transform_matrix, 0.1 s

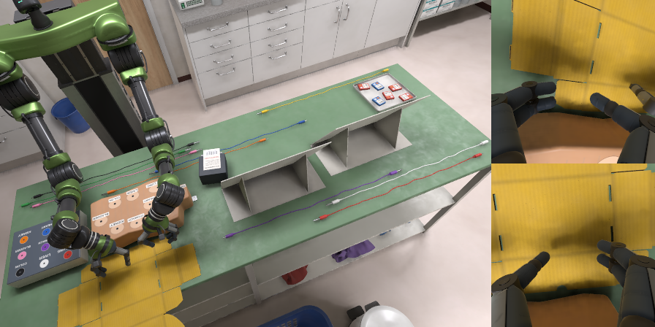R 769 -106 45, 33 -6 -94, -6 -100 5, 71, tips 0 -44 145, 12 44 146, -12 44 146. L 766 80 62, 24 -20 -95, 1 -98 21, 45, tips 0 32 130, 12 -30 130, -12 -30 130. Base. Camera 1289 301 1078, -57 17 -81, 41 91 -9
right matrix: 0.940 -0.062 0.334 0.769 -0.043 -0.997 -0.064 -0.106 0.337 0.046 -0.940 0.045; gripper: 0.071; thumb: 0.000 -0.044 0.145; index: 0.012 0.044 0.146; middle: -0.012 0.044 0.146
left matrix: 0.970 0.008 0.244 0.766 0.058 -0.978 -0.201 0.080 0.237 0.209 -0.949 0.062; gripper: 0.045; thumb: 0.000 0.032 0.130; index: 0.012 -0.030 0.130; middle: -0.012 -0.030 0.130
base: 0.000 0.000 0.000

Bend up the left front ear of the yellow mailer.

right matrix: 0.948 -0.061 0.312 0.769 -0.044 -0.997 -0.062 -0.105 0.315 0.046 -0.948 0.016
left matrix: 0.970 0.004 0.243 0.764 0.055 -0.978 -0.202 0.082 0.237 0.209 -0.949 0.027; thumb: 0.000 0.031 0.130
